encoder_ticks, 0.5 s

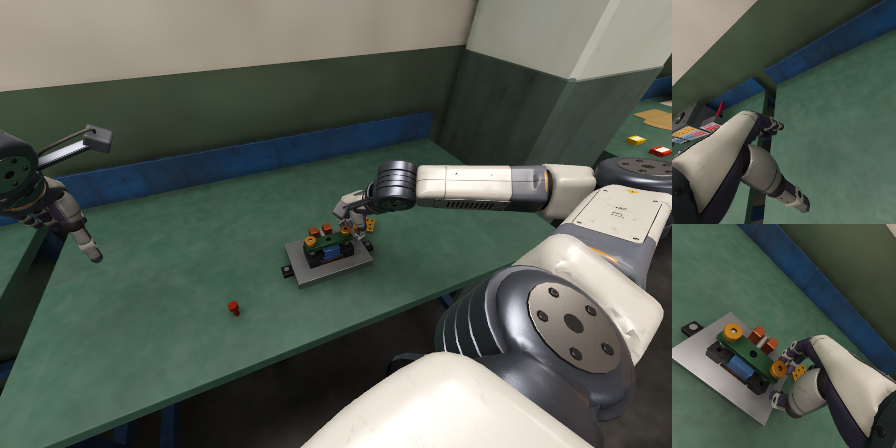R joints 103 101 -115 131 49 -59 58, 413 -436 102, 1 -1 -100, 96 -28 1, 37, tips 15 24 124, 24 82 126, 7 70 125, -10 40 66, -22 39 59. L joints 83 13 -65 87 47 -97 62, 626 -4 252, 0 0 -100, -100 0 0, 96, tips 15 12 123, 21 -106 124, 4 -106 125, -13 -107 122, -28 -104 102. Torso joints 711. Base. Head -46 43. Camera 108 -62 577, 51 -52 -68, -72 -69 0
3218,3200,745,3537,2601,1371,2706,37,15,24,124,24,82,126,7,70,125,-10,40,66,-22,39,59,2992,2201,1304,3041,2578,945,2748,96,15,12,123,21,-106,124,4,-106,125,-13,-107,122,-28,-104,102,711,0,0,2048,1524,2538

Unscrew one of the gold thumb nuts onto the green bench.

3206,3104,746,3499,2602,1366,2769,29,14,24,124,24,69,125,6,67,125,-10,40,66,-21,39,59,2993,2199,1303,3038,2578,945,2748,96,15,12,123,21,-106,124,4,-106,125,-13,-107,122,-28,-104,102,710,0,0,2048,1525,2537
